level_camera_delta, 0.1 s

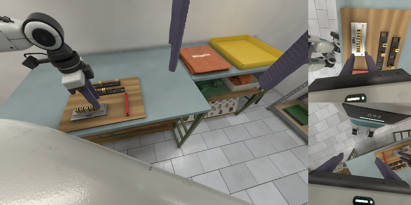R 100 96 138, 0 100 0, -95 0 31, 128. L -248 348 274, 0 100 1, -37 -1 93, 40. Base. Camera 430, 0 79 61, 100 0 0

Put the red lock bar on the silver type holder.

R500500500 L511498510500482499500 B500500500
